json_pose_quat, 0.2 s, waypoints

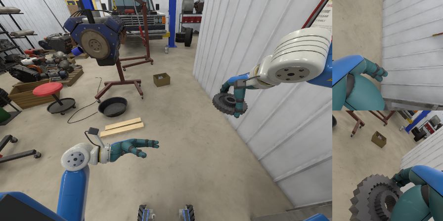R 466 -240 1097, 2 -5 -100, 100 0 2, 96, tips 16 -15 121, 22 113 119, 4 112 122. L 342 56 985, -23 -97 12, -72 25 64, 96, tips 15 12 123, 21 -106 124, 4 -106 125. Base. Head 0 42. Camera 138 -2 1357, 74 0 -67, 0 -100 0
{"right": {"position": [0.466, -0.240, 1.097], "rotation": [0.025, 0.708, 0.705, -0.012], "gripper": 0.096, "thumb": [0.016, -0.015, 0.121], "index": [0.022, 0.113, 0.119], "middle": [0.004, 0.112, 0.122]}, "left": {"position": [0.342, 0.056, 0.985], "rotation": [0.711, 0.566, -0.346, 0.233], "gripper": 0.096, "thumb": [0.015, 0.012, 0.123], "index": [0.021, -0.106, 0.124], "middle": [0.004, -0.106, 0.125]}, "base": [0.000, 0.000, 0.000], "head": [0.000, 0.733]}

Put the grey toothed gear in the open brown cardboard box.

{"right": {"position": [0.465, -0.240, 1.102], "rotation": [0.027, 0.708, 0.705, -0.011], "thumb": [0.014, 0.023, 0.125], "index": [0.020, 0.086, 0.125], "middle": [0.005, 0.092, 0.125]}, "left": {"position": [0.341, 0.056, 0.985], "rotation": [0.711, 0.566, -0.346, 0.234]}}
